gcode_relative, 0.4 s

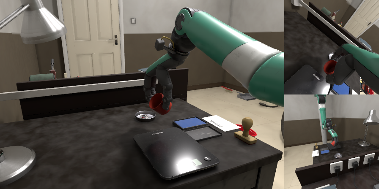R 589 39 113, -7 0 -100, 98 17 -7, 53, tips 22 20 153, 30 92 154, 6 93 154. Camera 28 320 327, 89 -35 -29, -37 -93 -1

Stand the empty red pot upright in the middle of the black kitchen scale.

G91 G1 X-35.8 Y3.8 Z-4.3 A16.0 B1.0 C-2.4 S37.6
